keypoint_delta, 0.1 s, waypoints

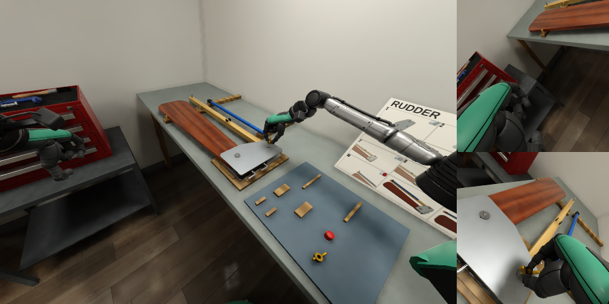R 188 359 519, -2 100 2, -80 -3 60, 3, tips 17 34 124, 15 61 126, 7 45 62, -10 43 56, -22 42 50. L -374 290 274, 1 100 0, 25 0 -97, 28, tips 16 -17 107, 16 -76 108, 6 -43 74, -10 -40 66, -22 -39 60. Base. Head -15 33. Camera 441, 2 64 77, 100 -3 0

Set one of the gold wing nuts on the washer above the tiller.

R500499501498500503505501498t501515495i503485495m500500500r500500500l500500500 L500500500499500505501500496t500500500i500500499m500500500r500500500l500500500 B501500500 E498501
